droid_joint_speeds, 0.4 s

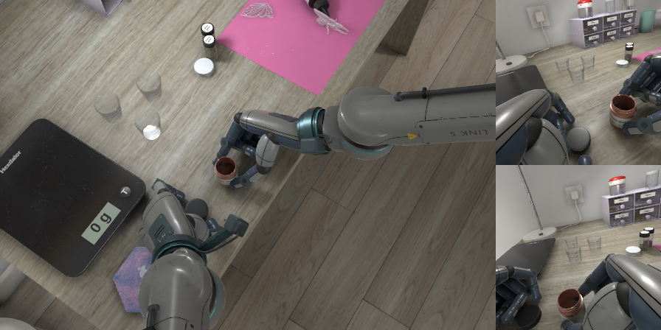R joints 67 1 68 37 12 -7 -37, 675 130 19, -1 76 -65, 100 3 2, 11, tips 14 22 122, 16 63 122, 7 32 70, -8 29 65, -17 31 57. L joints 80 43 56 74 29 8 -69, 652 198 0, 11 -49 -87, -98 -20 -1, 25, tips 16 -17 106, 16 -79 105, 7 -36 87, -8 -31 79, -18 -32 70. Torso joints 816. Camera 392 276 745, 34 -22 -92, -59 -81 -2

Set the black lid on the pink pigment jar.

[0.00, -0.01, 0.00, -0.01, 0.00, -0.01, 0.01, 1.00, 0.000, 0.000, 0.000, 0.000, 0.000, 0.000, 0.000, 0.000, 0.000, 0.000, 0.000, 0.000, 0.000, 0.000, 0.000, -0.02, 0.00, 0.01, -0.02, 0.00, -0.01, 0.00, 0.73, 0.000, 0.000, 0.000, 0.000, 0.000, 0.000, 0.000, 0.000, 0.000, 0.000, 0.000, 0.000, 0.000, 0.000, 0.000, 0.000]
